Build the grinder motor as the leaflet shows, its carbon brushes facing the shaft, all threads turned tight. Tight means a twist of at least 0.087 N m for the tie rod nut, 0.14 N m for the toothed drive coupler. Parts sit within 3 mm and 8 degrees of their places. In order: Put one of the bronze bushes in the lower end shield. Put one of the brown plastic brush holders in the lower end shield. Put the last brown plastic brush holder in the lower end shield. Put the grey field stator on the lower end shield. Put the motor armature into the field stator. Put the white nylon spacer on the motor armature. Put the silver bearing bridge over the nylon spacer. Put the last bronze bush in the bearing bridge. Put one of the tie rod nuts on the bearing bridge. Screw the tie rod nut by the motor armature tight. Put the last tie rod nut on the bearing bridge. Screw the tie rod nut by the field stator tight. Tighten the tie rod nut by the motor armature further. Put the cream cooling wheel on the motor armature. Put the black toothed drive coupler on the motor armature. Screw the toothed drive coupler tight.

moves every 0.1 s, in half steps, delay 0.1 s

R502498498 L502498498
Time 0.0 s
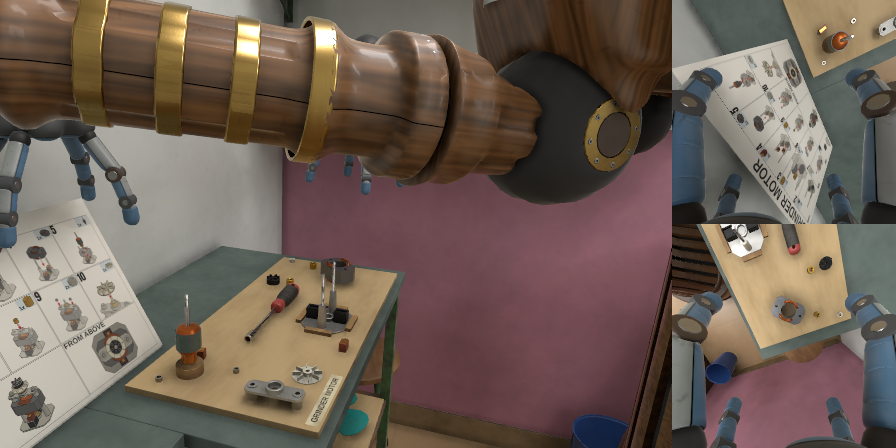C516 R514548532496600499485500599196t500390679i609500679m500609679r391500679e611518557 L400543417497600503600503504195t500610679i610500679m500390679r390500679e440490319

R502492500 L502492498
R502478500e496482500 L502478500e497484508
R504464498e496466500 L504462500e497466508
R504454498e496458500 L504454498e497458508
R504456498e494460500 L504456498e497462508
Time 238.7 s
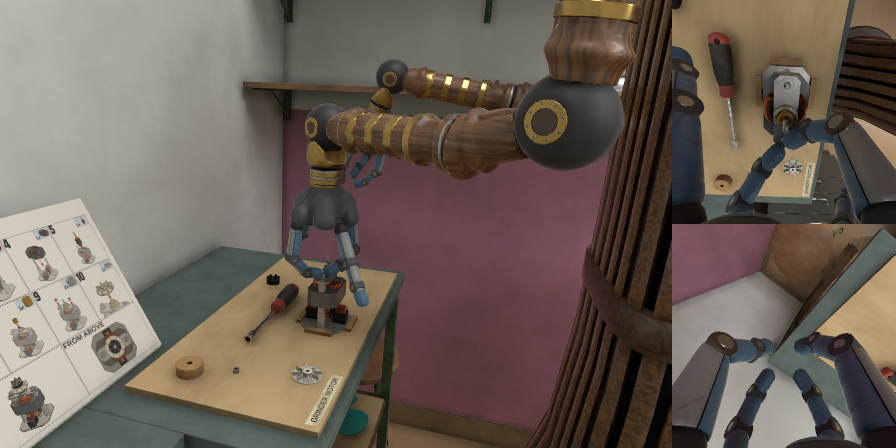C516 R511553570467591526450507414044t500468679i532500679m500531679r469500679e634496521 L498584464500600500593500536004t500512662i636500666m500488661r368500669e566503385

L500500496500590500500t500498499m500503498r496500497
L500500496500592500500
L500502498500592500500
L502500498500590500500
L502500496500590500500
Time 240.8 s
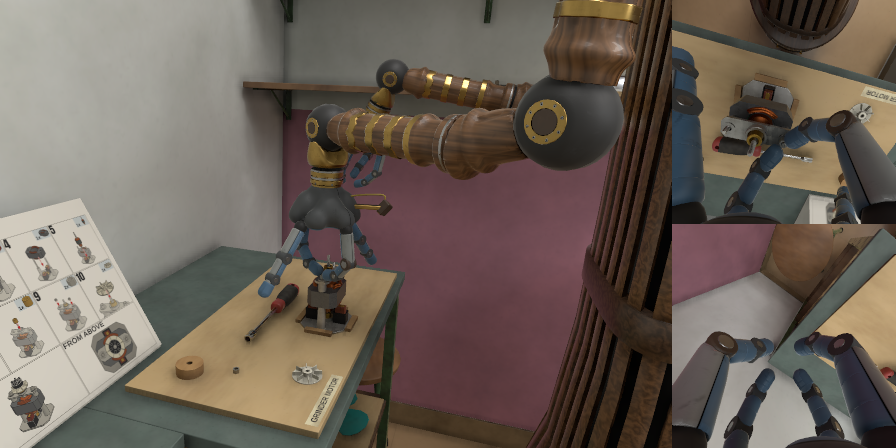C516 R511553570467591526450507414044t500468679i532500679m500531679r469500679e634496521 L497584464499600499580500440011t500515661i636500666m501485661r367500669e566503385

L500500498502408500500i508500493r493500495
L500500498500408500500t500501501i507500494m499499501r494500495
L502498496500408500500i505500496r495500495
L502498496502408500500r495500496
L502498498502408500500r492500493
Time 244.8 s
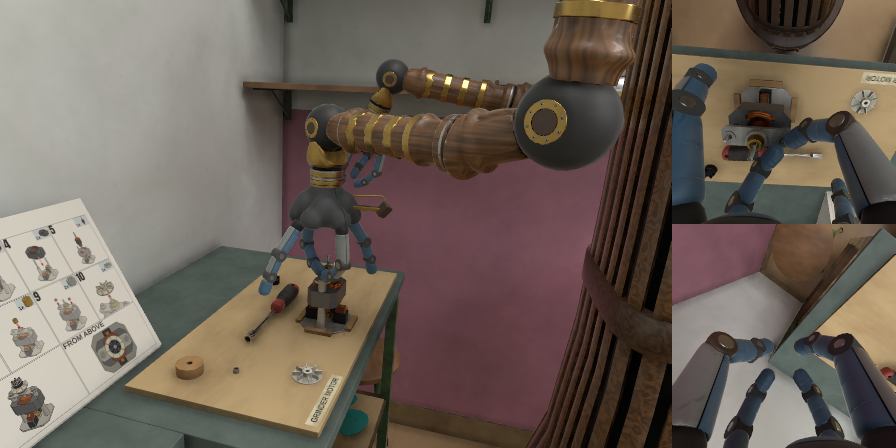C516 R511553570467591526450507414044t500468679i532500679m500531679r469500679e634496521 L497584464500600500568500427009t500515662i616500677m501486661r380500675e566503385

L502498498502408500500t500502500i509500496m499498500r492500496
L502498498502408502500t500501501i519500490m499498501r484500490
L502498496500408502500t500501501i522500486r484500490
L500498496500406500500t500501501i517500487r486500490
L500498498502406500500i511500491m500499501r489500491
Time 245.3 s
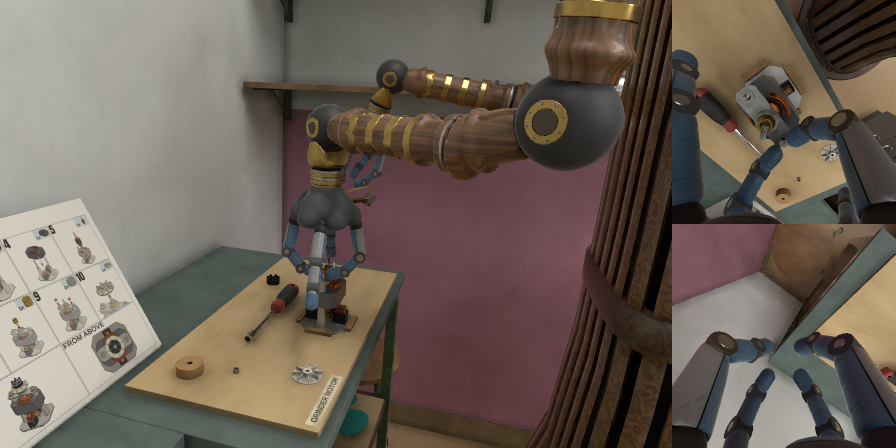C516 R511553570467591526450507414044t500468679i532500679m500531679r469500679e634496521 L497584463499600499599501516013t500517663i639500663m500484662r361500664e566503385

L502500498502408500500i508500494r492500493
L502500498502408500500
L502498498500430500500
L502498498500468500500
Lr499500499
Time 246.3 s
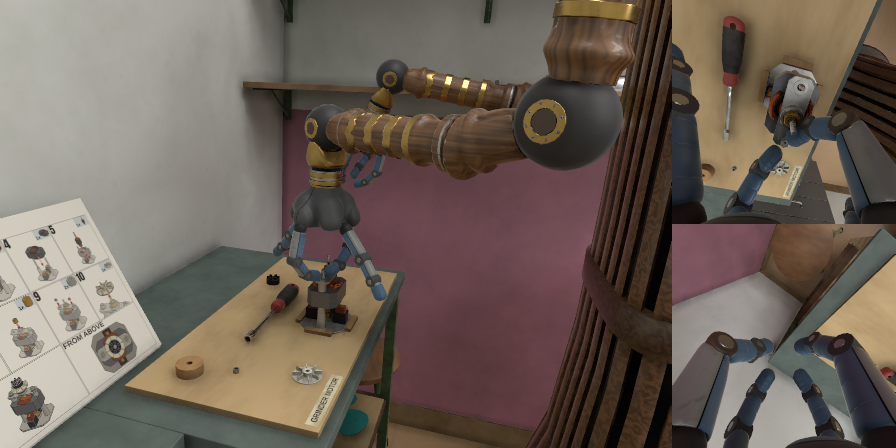C516 R511553570467591526450507414044t500468679i532500679m500531679r469500679e634496521 L497584463500600500573501568014t500517663i642500661m500483663r354500657e566503385

hold
Lt500499499m500501499
Lt500498498i502500498m500503497r502500502
L500498498500522500500t500497498i500499500m500504497r506500505
L500498498500558500500t500496498i498500502m500506497r508500506
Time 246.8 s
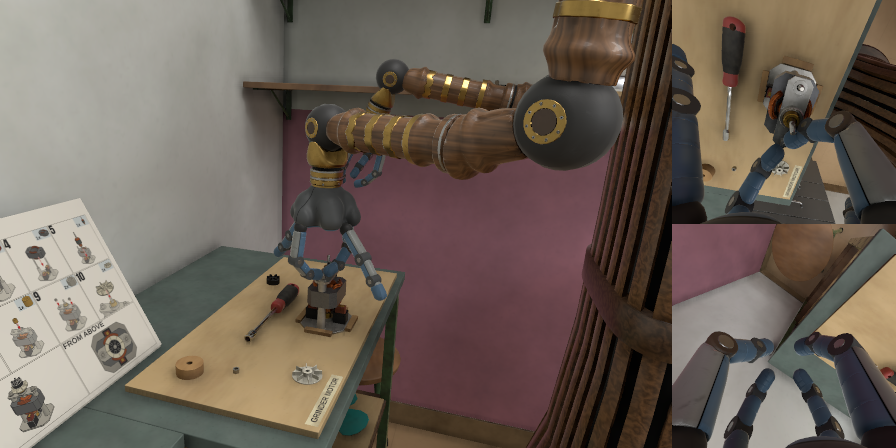C516 R511553570467591526450507414044t500468679i532500679m500531679r469500679e634496521 L498584464500600500577501563005t500512661i640500663m500488661r356500659e566503385

L500500496500582500500t500498499i497500502m500503499r508500506
L502500496500590500500i497500502m500504498r507500505
L502500496500592500500t500497498i496500503m500504497r507500505
L500500496500592500500i493500505m500505497r507500505
L500500496500590500500t500496497i492500505m499506496r508500505
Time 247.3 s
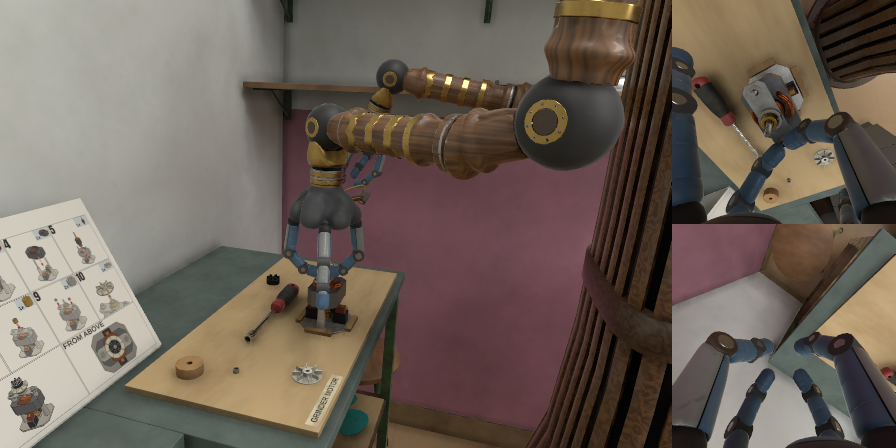C516 R511553570467591526450507414044t500468679i532500679m500531679r469500679e634496521 L498584464499600500599501485004t500512662i634500667m501489661r368500668e566503385

L502500498500590500500i493500504r508500505
L502500498500592500500i493500504r508500505
L502500496500592500500i492500504r508500504
L502500496498590500500i492500504r509500504
L500500496498590500500i493500503
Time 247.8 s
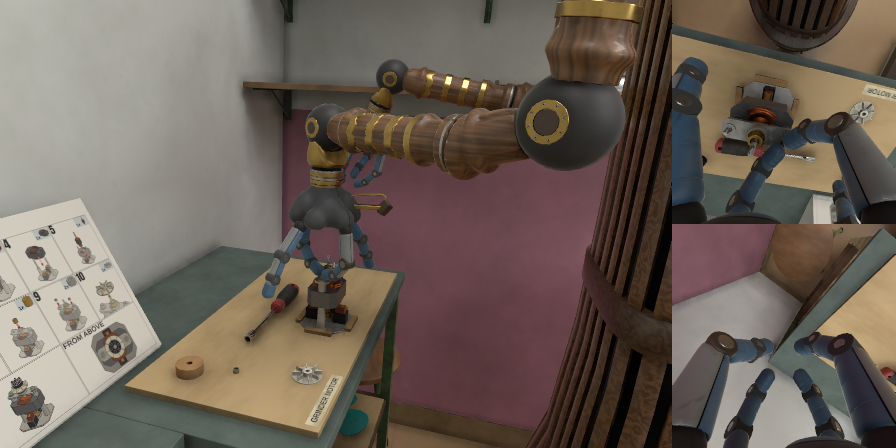C516 R511553570467591526450507414044t500468679i532500679m500531679r469500679e634496521 L498584464499600500552500415004t500512662i621500674m501489661r381500675e566503385

L500500496500570500500i494500503
L500500496500532500500
L500500496500508500500
hold
hold
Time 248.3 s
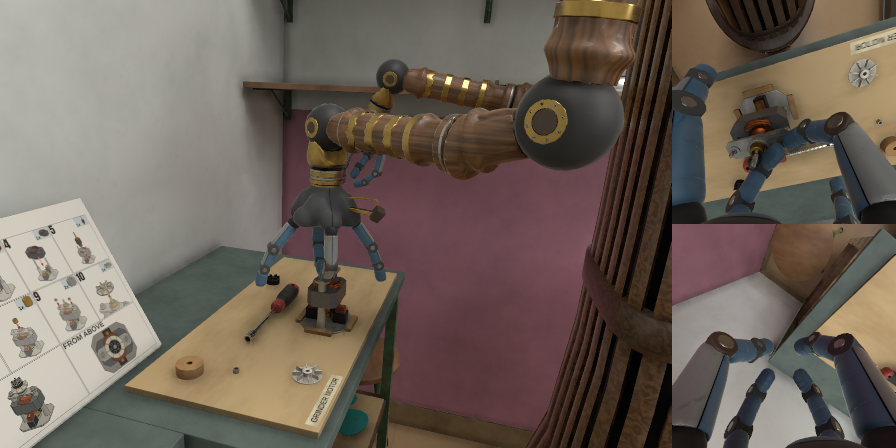C516 R511553570467591526450507414044t500468679i532500679m500531679r469500679e634496521 L498584464500600500521500402004t500512662i616500677m501489661r384500676e566503385

L500500496500492500500t500498499m499503498
L500500496500480500500t500501500m500501500
L502500496500450500500m500499500
L502500496500422500500t500502500m500498500
L502500498500408500500t500503500m500497500
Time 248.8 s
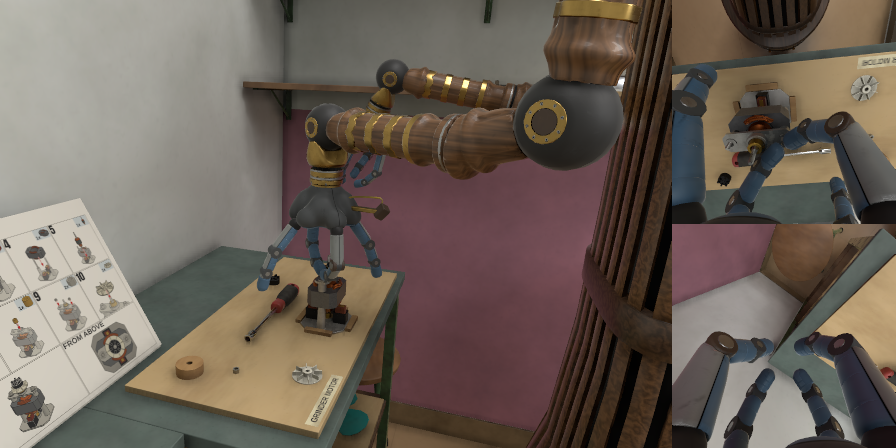C516 R511553570467591526450507414044t500468679i532500679m500531679r469500679e634496521 L498584464500600500554500416006t500513662i615500677m501487662r384500676e566503385

L500500498502406502500i502500499m499497500r498500499
L500498498502406502500
L502498498502408500500t500501501i515500492r487500493
L502498498500408500500t500501501i517500490m500499501r480500489
L500498498500408500500i517500490m500499501r483500490
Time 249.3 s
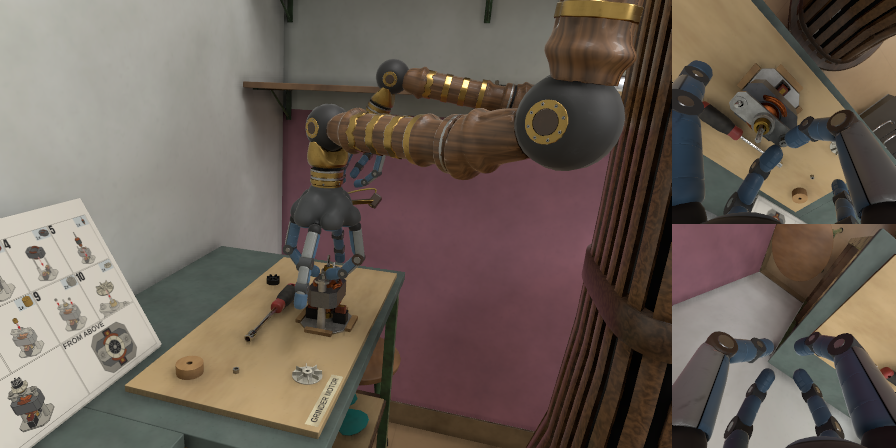C516 R511553570467591526450507414044t500468679i532500679m500531679r469500679e634496521 L498584464499600500599501489012t500516662i628500671m501484662r372500670e566503385

L500498498502408500500t500501501i515500489r485500489
L502500498502408500500i512500491r490500492
L502500496502406500500i508500493m499499500r492500494
L502498496500428500500i505500496
L502498498500466500500
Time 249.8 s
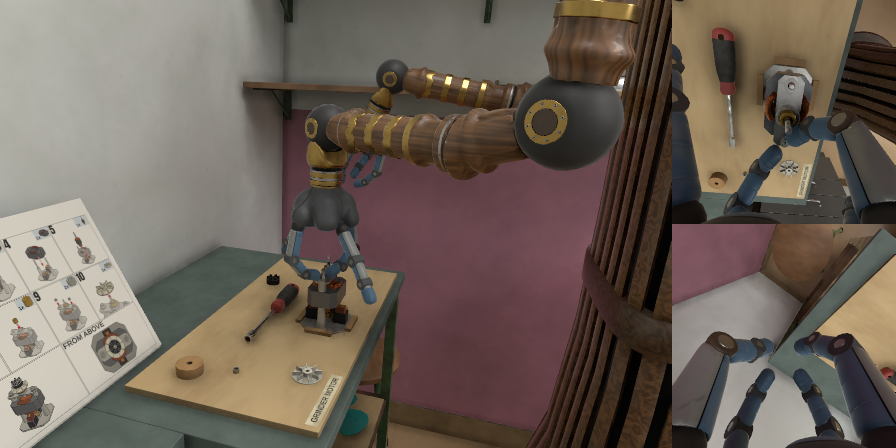C516 R511553570467591526450507414044t500468679i532500679m500531679r469500679e634496521 L498584463500600500575500566014t500517663i645500658m500483662r354500658e566503385

hold
hold
hold
Lt500495500m500505501
hold
Lt500498500m500502500
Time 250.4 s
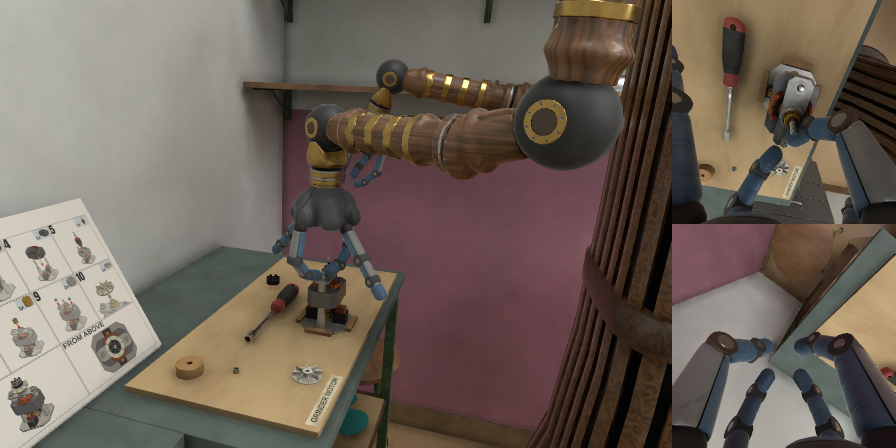C516 R511553570467591526450507414044t500468679i532500679m500531679r469500679e634496521 L498584464500600500573500568009t500514663i646500657m500485663r354500658e566503385

Lt500498498i499500501m500503497r501500501
L500498496500522500500t500499499i500501500m500502499r500500499
L500500496500558500500m500501500
L500500498500582500500t500498498i499500501m500503498r501500500
L502500496500590500500t500497498i496499504m500504497r501500501
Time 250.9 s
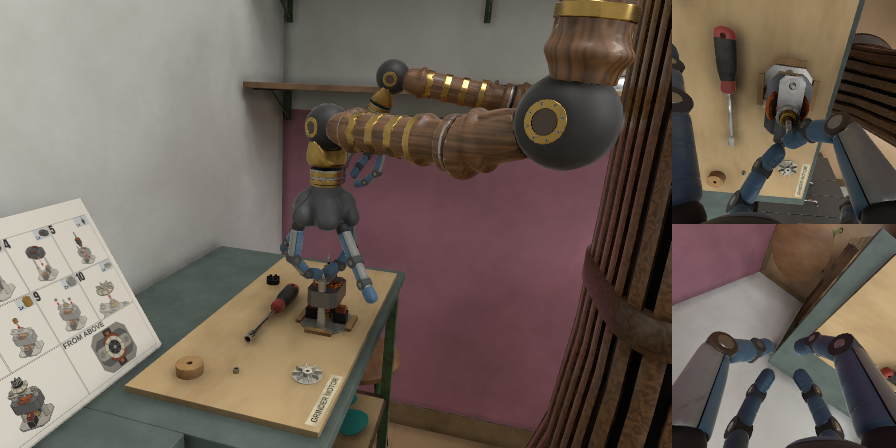C516 R511553570467591526450507414044t500468679i532500679m500531679r469500679e634496521 L498584464500600500589500545005t500513663i646501658m500488662r358500661e566503385

L502500496500592500500i493499506r502500501
L500500496500592500500i493500506r502500501
L500500496500592500500i495500504r502500501
L500500498500590500500i496500503r499500499
L502500498498590500500
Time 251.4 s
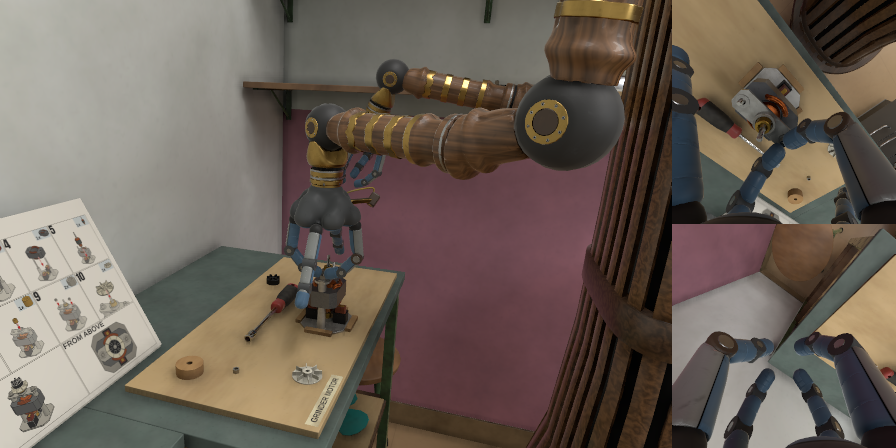C516 R511553570467591526450507414044t500468679i532500679m500531679r469500679e634496521 L498584464499600500592501460004t500512662i638500665m500488662r368500669e566503385

L502500498498592500500i497500502r496500497
L500500496500592500500t500497498i496500503m500505497r497500498
L500500496500590500500t500496498i494500504r499500499
L502500496500570500500i493500504m499506496r501500500
L502500498500532500500i494500504r503500502
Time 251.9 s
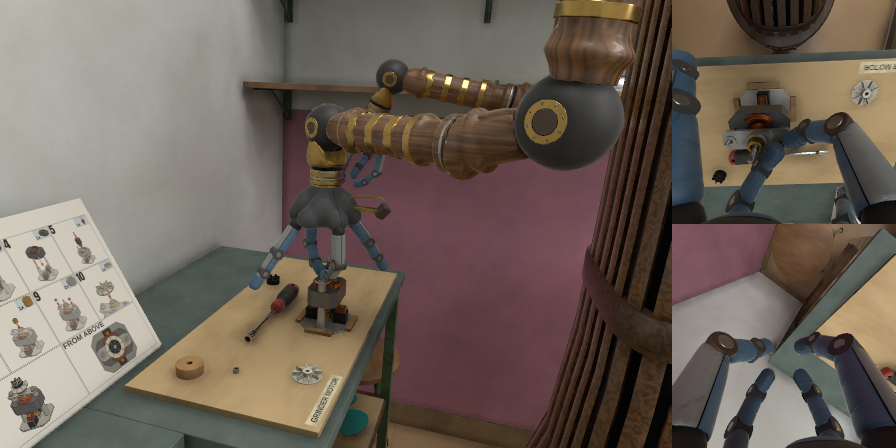C516 R511553570467591526450507414044t500468679i532500679m500531679r469500679e634496521 L497584464499600500530500405004t500512662i631500669m501488662r368500669e566503385

Lt500497498i493500504m498505497r506500504
L502500498500500500500t500498498i494500503r507500504
Li497500502r503500502
Li498500501m499504497r501500500
L500500496500496500500t500499500i499500500m499502499
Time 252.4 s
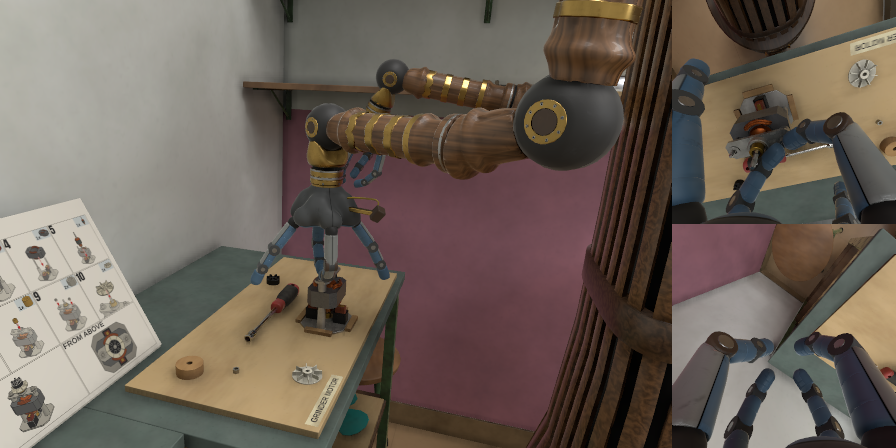C516 R511553570467591526450507414044t500468679i532500679m500531679r469500679e634496521 L498584464500600500522500402004t500512662i623500674m500488662r374500673e566503385

L500500496500490500500t500499500i500500499m501500500
L500500496500468500500t500501500i502500499m500499500r499500500
L500500498500436500500t500502500m500498500
L502500498502414502500t500503500m499497500
L502500498502408502500t500504500m500496500
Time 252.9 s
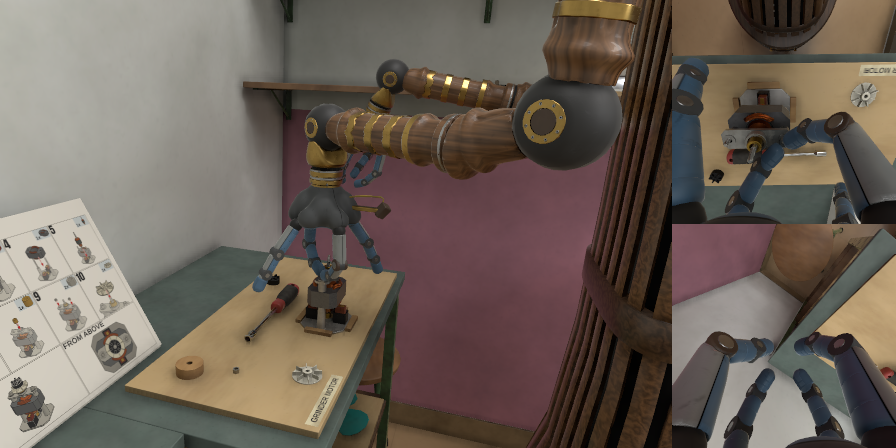C516 R511553570467591526450507414044t500468679i532500679m500531679r469500679e634496521 L497584464499600500561500421007t500513662i624500674m501486662r373500672e566503385

L502498498502408500500i501500500m500497500r499500499
L502498498500408500500i511500493r490500493
L500498498500406500500i514500491m500499501r489500492
L500500498502406500500t500501501i513500491r488500491
L500500496502408500500i511500492r489500491
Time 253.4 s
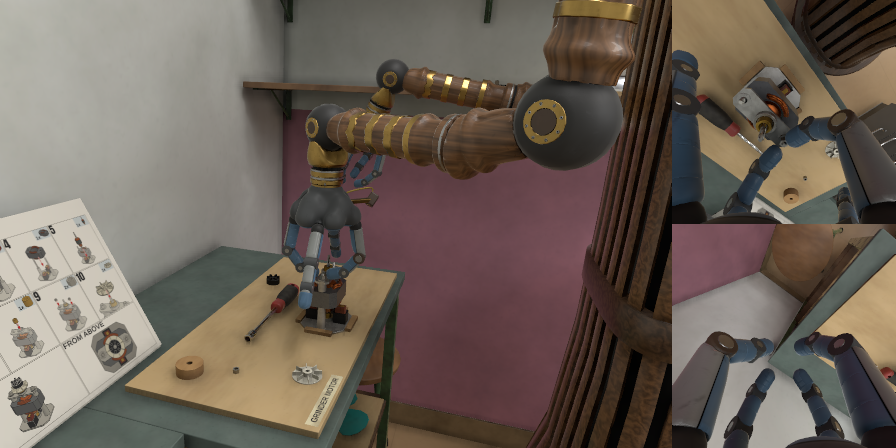C516 R511553570467591526450507414044t500468679i532500679m500531679r469500679e634496521 L497584464499600500600501498014t500517662i637500665m501483663r363500665e566503385

L502498496502408500500
L502498498500408500500i505500496r495500495
L502498498500414500500i505500496r497500498
L502498498500448500500
L502500498502482500500m499500500
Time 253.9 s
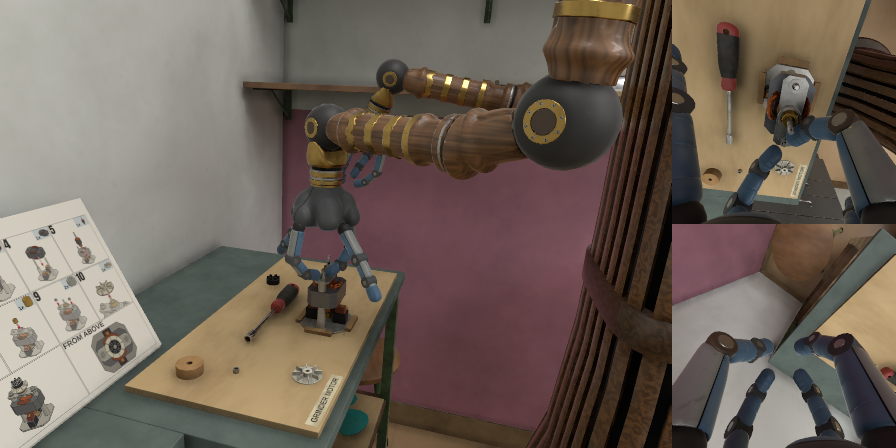C516 R511553570467591526450507414044t500468679i532500679m500531679r469500679e634496521 L498584464500600500574500568014t500517663i644500659m501483663r354500657e566503385

Li502500498
L500498496
hold
Lt500495500i502500498m500504500
Lt500498499m500502499r501500501
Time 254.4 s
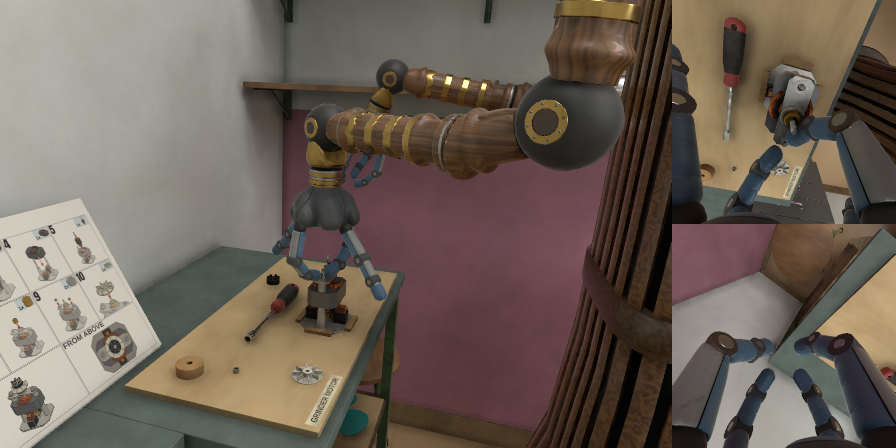C516 R511553570467591526450507414044t500468679i532500679m500531679r469500679e634496521 L497584464500600500573500568010t500515663i644500660m500485663r354500658e566503385

Lt500499500m500501500r500499500
Lt500499500m500501500r500500499
Lt500497499i501500499m500504498r501500501
Lt500497500i503500497m500503500r499500499
Lt500499499i502500498m500502499r501500501
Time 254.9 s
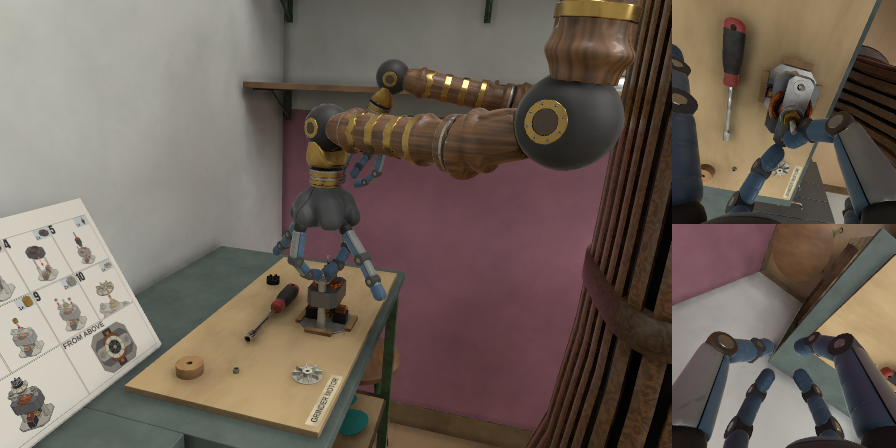C516 R511553570467591526450507414044t500468679i532500679m500531679r469500679e634496521 L498584464500600500573500568005t500513663i642500661m500488662r354500657e566503385

Lt500498498i500501500m500503498r504500503
L500500496500514502500i497500502r505500504
L500500498500550500500t500497499i496500503m500504498r503500503
L502500498498580500500t500496498i496500503r502500501
L502500496500590500500i498500501m500505497r502500501
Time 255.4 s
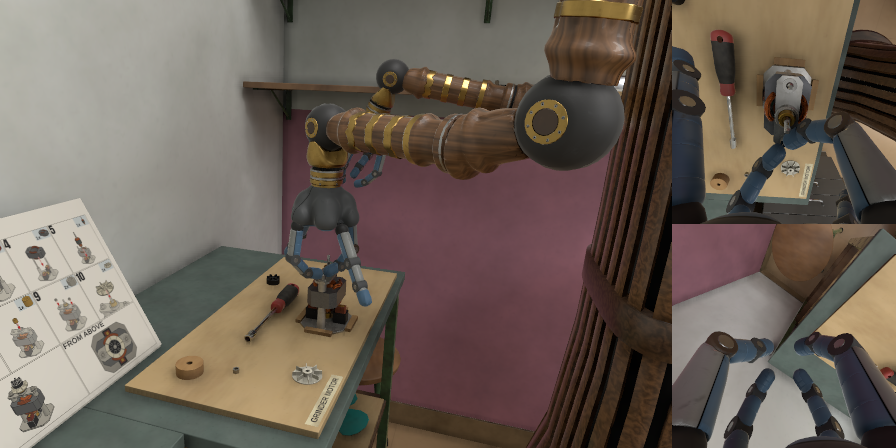C516 R511553570467591526450507414044t500468679i532500679m500531679r469500679e634496521 L498584464499600500592501540004t500512662i634500667m500489662r364500666e566503385

L500500496500592500500t500496497i499500501m500506496r505500503
L500500496500592500500i499500501r508500505
L500500498500592500500m500505496r508500505
L500500498500590500500t500496498i499500501r508500505
L500500496500590500500m500505497r508500505
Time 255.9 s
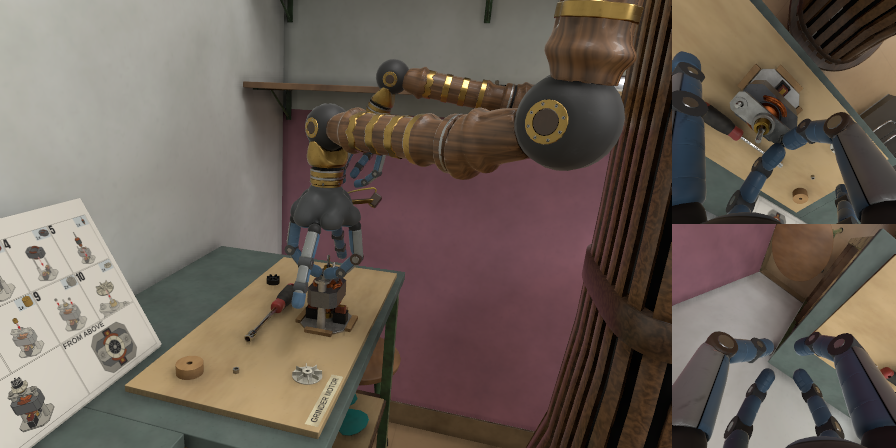C516 R511553570467591526450507414044t500468679i532500679m500531679r469500679e634496521 L498584464500600500585501448004t500512662i630500670m500489662r374500672e566503385

L500500496498590500500t500497498i498500501r508500504
L500500498498592500500
L500500498500592500500i502500499m499504497
L502500498500576500500i505500497
L502500496500540500500t500498499i506500496r498500499
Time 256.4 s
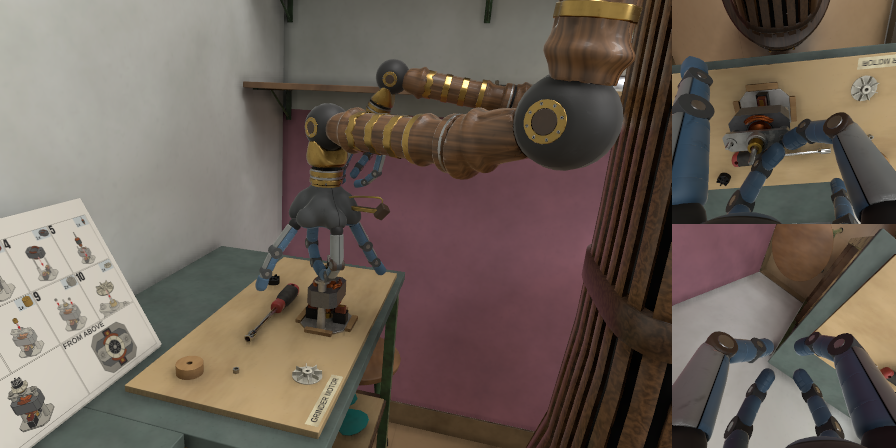C516 R511553570467591526450507414044t500468679i532500679m500531679r469500679e634496521 L498584464500600500527500404004t500512662i627500672m500488662r381500676e566503385

Li505500496r497500498
Li504500497r496500498
Li501500499
L500500498500498500500t500499499i499500501m499502498r499500500
L500500498500492500500t500499500m500501500r502500501
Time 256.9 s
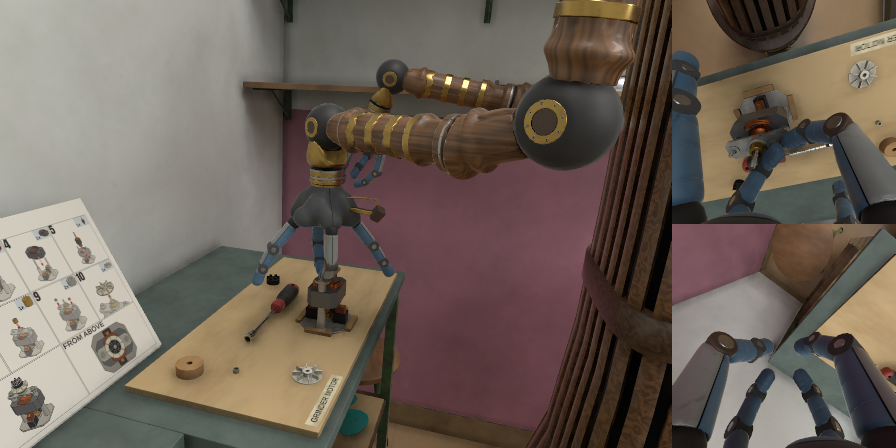C516 R511553570467591526450507414044t500468679i532500679m500531679r469500679e634496521 L498584464500600500523500403004t500512662i632500669m500488662r377500674e566503385

L500500498500476502500t500501500m500499500
L502500498502444502500t500502500m500498500
L502500498502416500500t500503500m500497500
L502500498500408500500t500503500m500497500
L500498498500408500500t500503500i504500497m500497500r493500496
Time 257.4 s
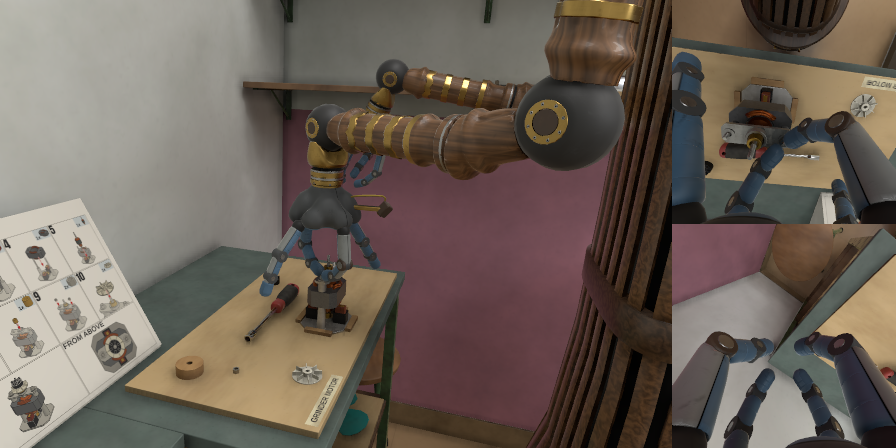C516 R511553570467591526450507414044t500468679i532500679m500531679r469500679e634496521 L498584464499600500572500431009t500514662i631500670m501486662r379500675e566503385

L500498498502408500500i508500494m500498501r485500491
L502498496502406500500t500502501i512500491r484500490
L502500496502406500500m499499501r486500490
L502498498500408500500i507500494r489500491
L502498498500408500500i505500496r492500494
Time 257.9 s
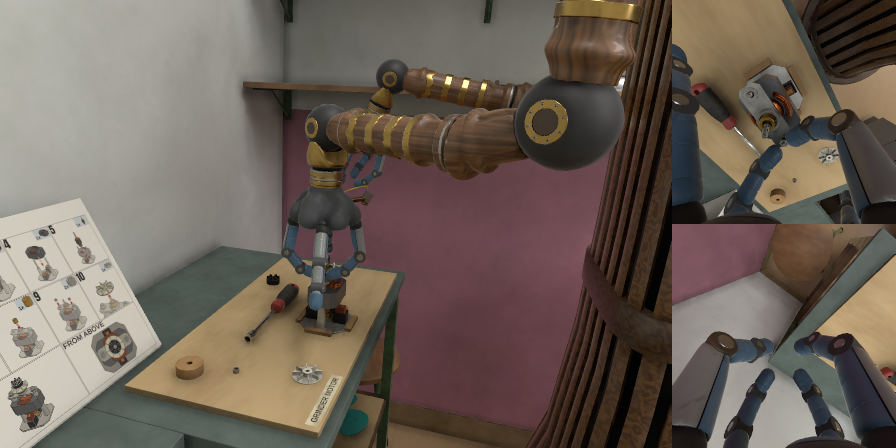C516 R511553570467591526450507414044t500468679i532500679m500531679r469500679e634496521 L498584464500600500599500512014t500517663i642500662m500484663r360500662e566503385

L500498498502408502500m500499500r495500496
L500500496502410502500
L502500496500440500500
L502500498500478500500r496500496
Lr495500496
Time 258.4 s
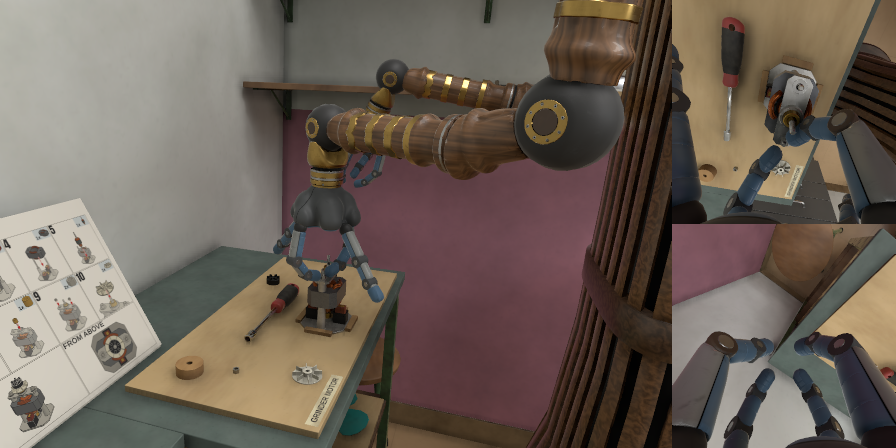C516 R511553570467591526450507414044t500468679i532500679m500531679r469500679e634496521 L497584464499600500573501568015t500517663i646500658m500483663r358500661e566503385

hold
L502498496t500498500m500502500r497500497
Lt500495500m500505500
Lt500495500
Lt500498498m500503498r501500501
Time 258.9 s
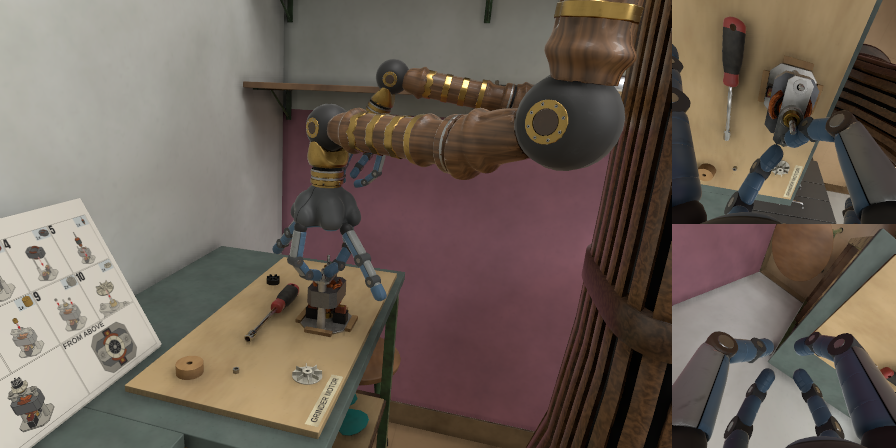C516 R511553570467591526450507414044t500468679i532500679m500531679r469500679e634496521 L498584464499600500573501568007t500513663i646500658m500486663r354500657e566503385

L500500498500502500500t500497497i496500503m500505496r506500505
L500500498500530500500i494500505r507500506
L500498498500568500500i492500506r508500506
L502498496500588500500t500497499i492500506r508500506
L502498496500590500500t500497498i492500506m501504497r508500506
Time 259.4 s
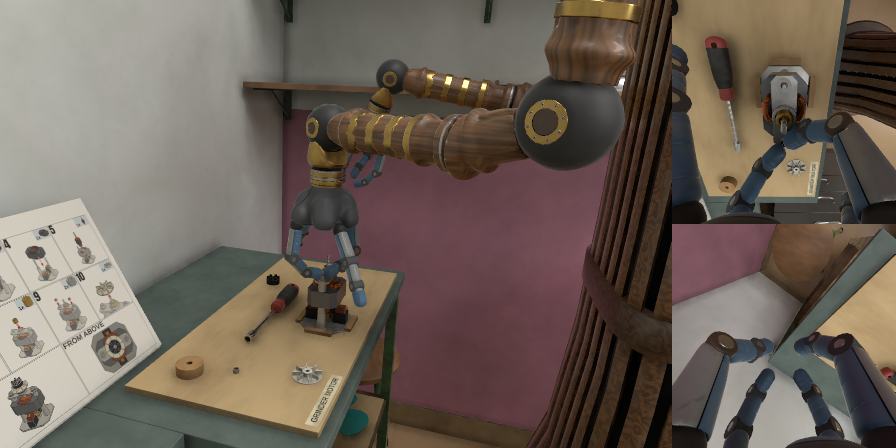C516 R511553570467591526450507414044t500468679i532500679m500531679r469500679e634496521 L498584464499600500595501531004t500512662i637500665m500489661r363500665e566503385

L500500498500590498500t500496498i492500505m500505497r508500505
L500500498498592500500t500496497i492500505m500506496r508500505
L500500498500592500500i492500505r508500505
L500500498500590500500i492500505r508500505
L500500496500590500500i491500505r509500505
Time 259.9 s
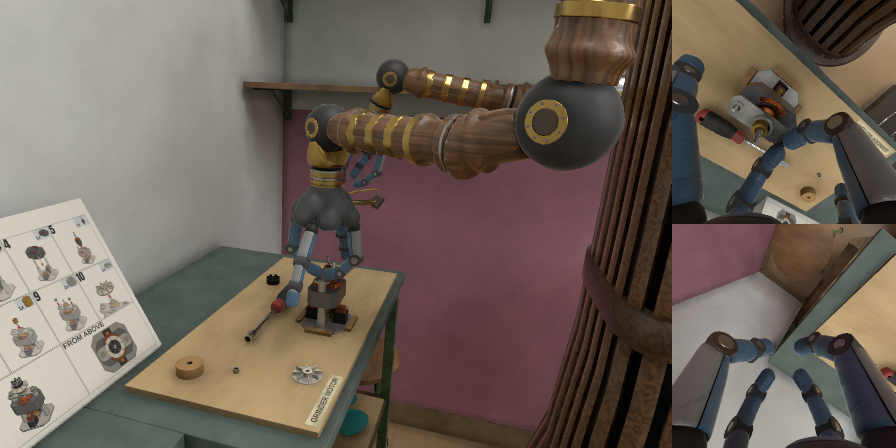C516 R511553570467591526450507414044t500468679i532500679m500531679r469500679e634496521 L498584464499600500585501448004t500512662i625500673m500489661r375500673e566503385

L502500496500592500500i492500504
L502500496498592500500m499506496r505500502
L502500498498588500500i496500502r504500501
L502500496500558500500
L500500496500522500500
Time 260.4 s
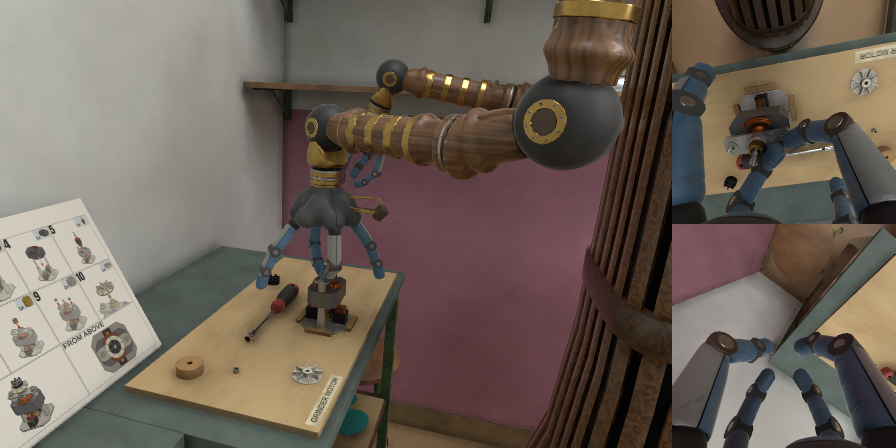C516 R511553570467591526450507414044t500468679i532500679m500531679r469500679e634496521 L498584464499600500524500403004t500512662i616500677m500488661r384500677e566503385

L500500496500504500500
hold
Lm499505497
L502498496500494500500t500498499m500502499
L502498496500486500500t500501500m500499500
L500500498500458500500t500502500
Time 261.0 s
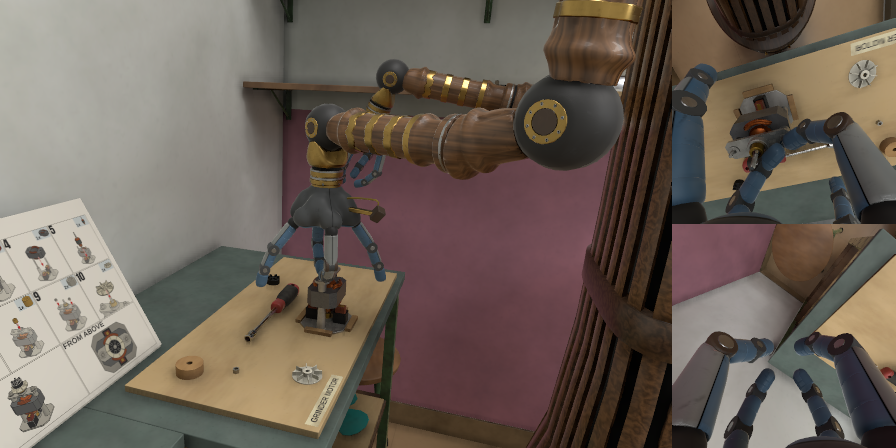C516 R511553570467591526450507414044t500468679i532500679m500531679r469500679e634496521 L498584464500600500525500403004t500512662i616500677m500488662r385500677e566503385

L500500498500426500500t500503500m500498499
L502498498502410502500t500503500m500497500
L502498498502408502500t500503500i506500497r494500498
L502498498500408500500i517500491m500497501r485500492
L500500498500408500500t500502501i520500488r483500490
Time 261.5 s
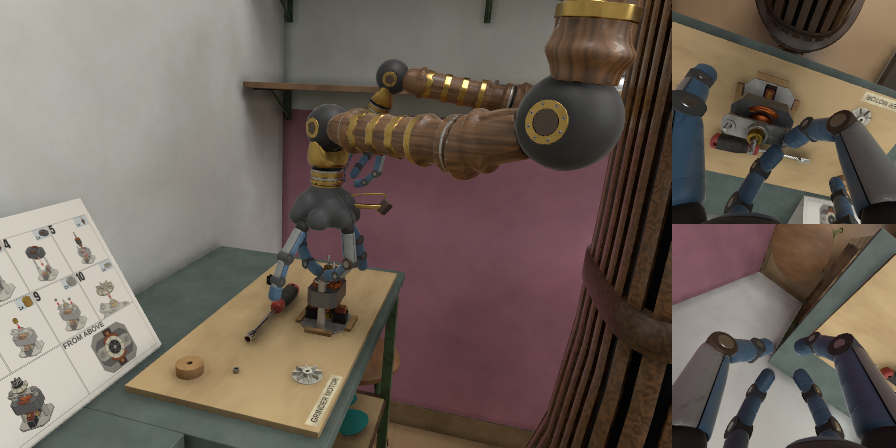C516 R511553570467591526450507414044t500468679i532500679m500531679r469500679e634496521 L498584464499600500583501444011t500516662i619500676m500485661r381500675e566503385

L500500498502408500500t500501501i519500487m500498501r484500490
L502498498502408500500i514500490r487500491
L502498496502408500500i509500493r490500493
L502498496500408500500i505500496r492500494
L502498498500406500500r495500496
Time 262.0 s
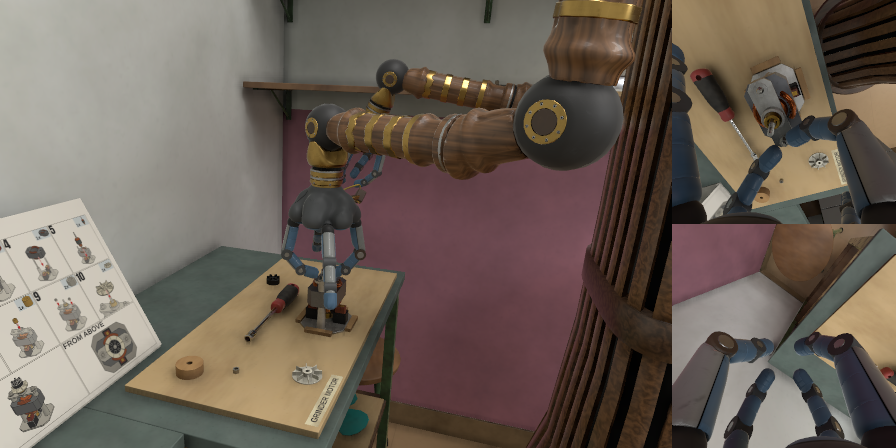C516 R511553570467591526450507414044t500468679i532500679m500531679r469500679e634496521 L498584463500600500596501529014t500517663i644500660m500483662r358500661e566503385

L500500498502422502500i502500498
L500500498502460502500r499500499
L502498496500490500500
hold
hold
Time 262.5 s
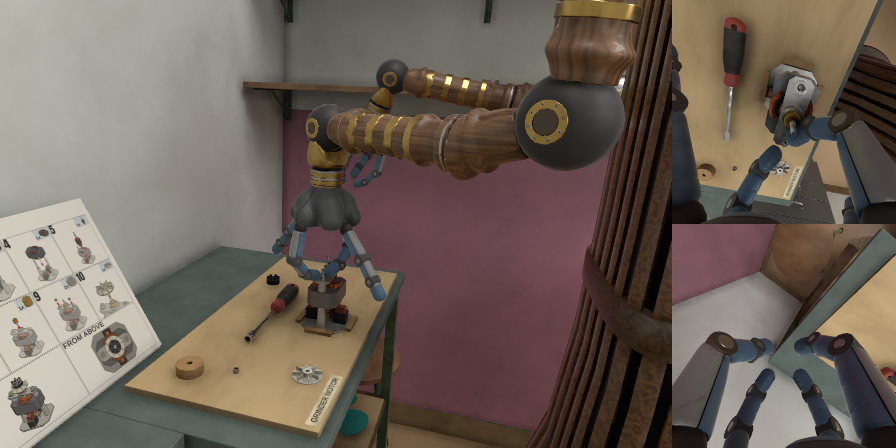C516 R511553570467591526450507414044t500468679i532500679m500531679r469500679e634496521 L498584463499600500573501568015t500517663i646500657m500483662r355500658e566503385

Lt500496500m500504500
Lt500495500
Lm500505500
Lt500498499i499500501m500503499r501500500
Lt500497498i494500505m500504497r505500504
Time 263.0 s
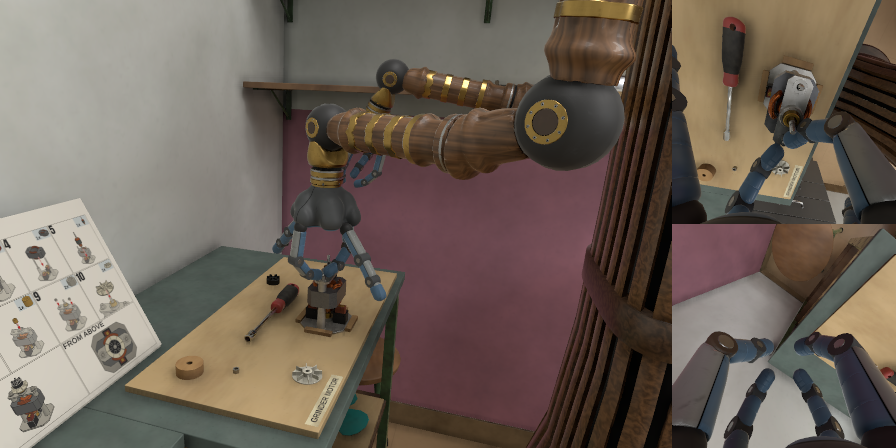C516 R511553570467591526450507414044t500468679i532500679m500531679r469500679e634496521 L498584464499600500573501568005t500513663i646500657m500488662r355500658e566503385

L500500498i493500506r508500506
L500500498500514500500t500497498i492500506m500503498
L500500498500550500500i492500506m500504498r507500505
L500500498500578500500t500496498i492500506m500505497r507500505
L500500498500590500500t500496497i492500505m500506496r508500505
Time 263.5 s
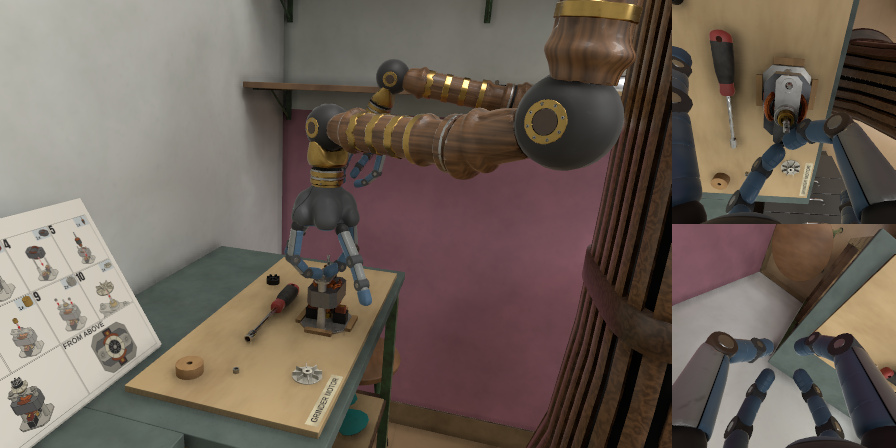C516 R511553570467591526450507414044t500468679i532500679m500531679r469500679e634496521 L498584464499600500592501540004t500512662i635500666m500489662r365500666e566503385

L500500498500592500500i492500505r508500505
L500500498500592500500i492500505m500505496r508500505
L500500498500590500500i492500505m500505497r507500504
L500500498500590500500t500496498i491500505r507500504
L500500496498590500500r507500504
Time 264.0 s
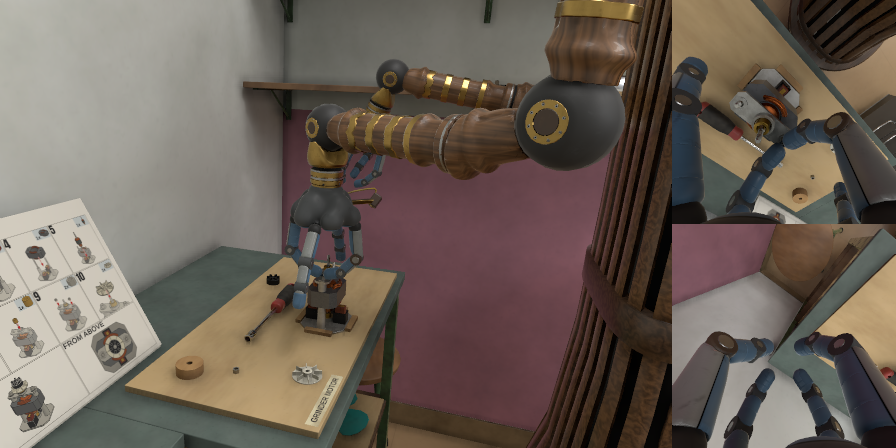C516 R511553570467591526450507414044t500468679i532500679m500531679r469500679e634496521 L498584464499600500589501455004t500512662i622500674m500489662r377500673e566503385

L502500496498592500500i495500502m500504497r506500503
L502500498500592500500t500497498i496500501r505500503
L500500498500590500500i499500500m499504498r502500501
L500500498500576500500t500498498i502500499m500503498r498500499
L500500496500540500500i505500498r496500498
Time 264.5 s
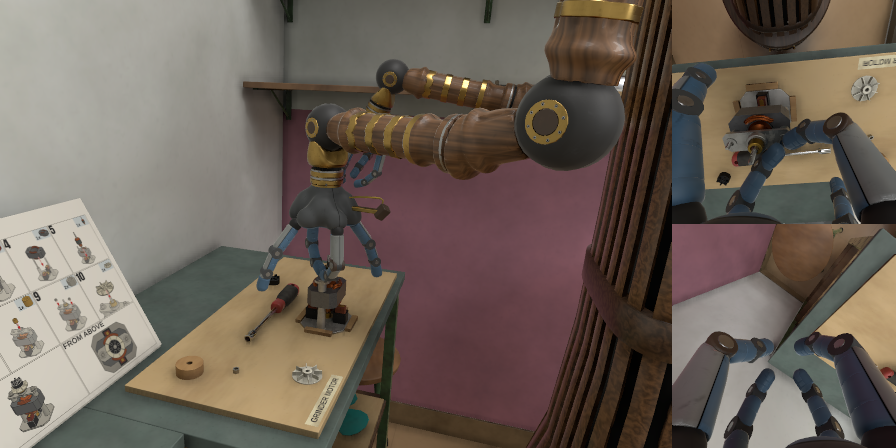C516 R511553570467591526450507414044t500468679i532500679m500531679r469500679e634496521 L498584464499600500527500404003t500512663i617500676m501488662r383500676e566503385

Li506500497r494500497
L502500498500500500500i506500497m499503498r494500497
Li505500498
L502500498500498500500t500499499i501500499m499502498r499500500
L502498496500492500500t500499500i497500501m500501500r502500501
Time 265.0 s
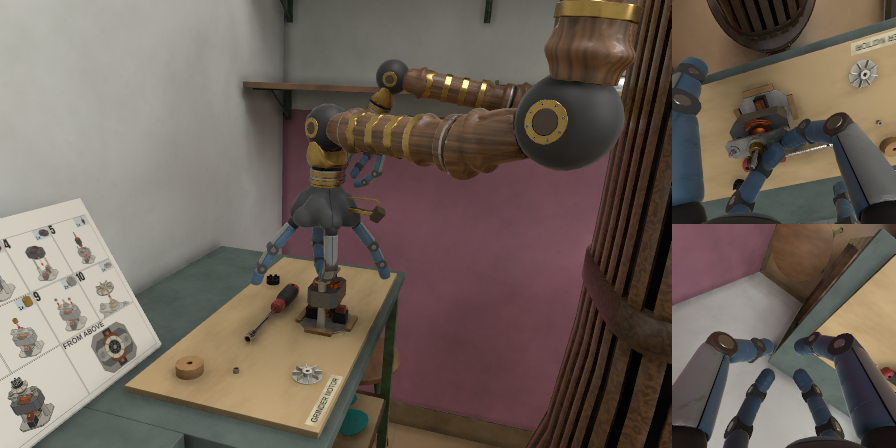C516 R511553570467591526450507414044t500468679i532500679m500531679r469500679e634496521 L497584464499600500523500403004t500512662i625500673m501488662r375500673e566503385

L502498496500476500500t500501500m500499500r503500502
L500498498500442500500t500502500i498500501m500498500
L500498498500416500500t500503500m500497500
L502498498500408500500t500504500i505500498m500496500r495500497
L502498498502408500500i513500493r486500491
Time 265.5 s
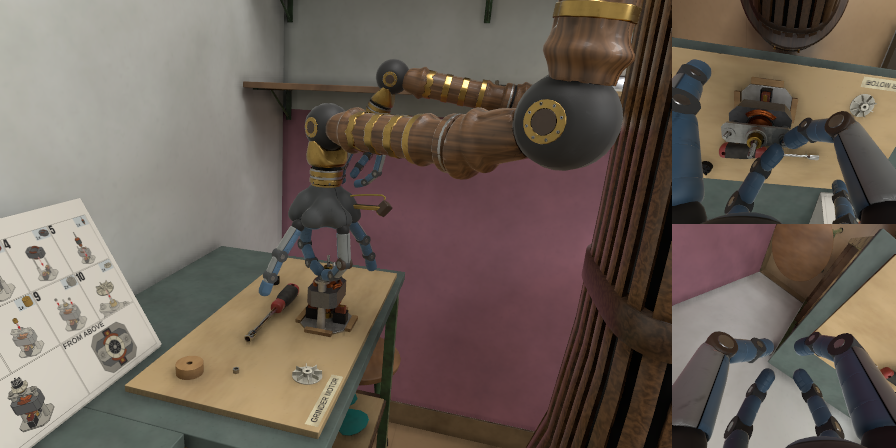C516 R511553570467591526450507414044t500468679i532500679m500531679r469500679e634496521 L498584464500600499572500431010t500515662i623500673m501485662r377500674e566503385

L500498498502408502500t500502501i515500490r484500490
L500500496500408502500i516500489m499499501r484500489
L502500496500408500500i512500491r490500492
L502498498502408500500t500501500i508500494r494500494
L502498498502408500500r496500496
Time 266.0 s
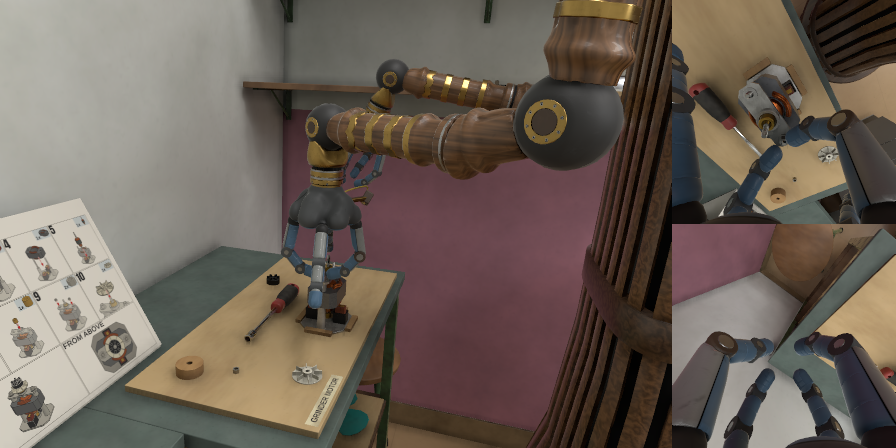C516 R511553570467591526450507414044t500468679i532500679m500531679r469500679e634496521 L497584464499600500599501512014t500517663i644500660m500483663r359500662e566503385

L502500498502406500500i502500498
L500500498500410500500r495500496
L502498496500440500500i501500499r495500496
hold
L502498498502496500500
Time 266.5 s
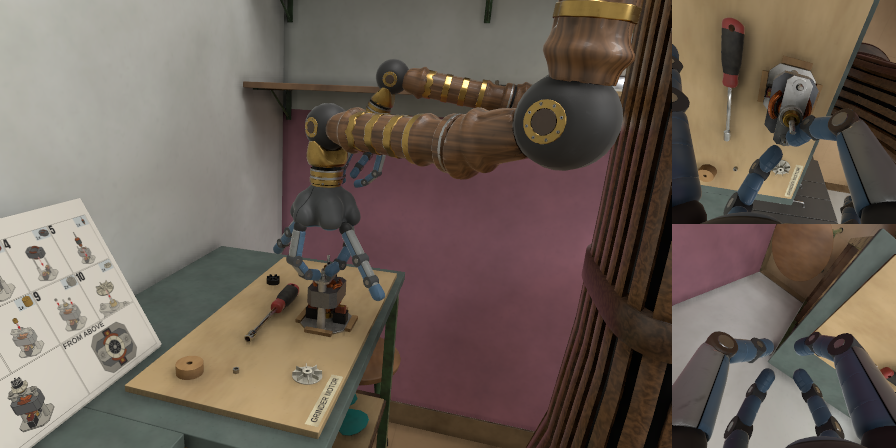C516 R511553570467591526450507414044t500468679i532500679m500531679r469500679e634496521 L498583464500600500573501568015t500518663i646500658m500483663r355500659e566503385

L500500498
Lt500498500m500502500
Lt500495500m500505500
Lt500495500m500505500
Lt500495500m500505500
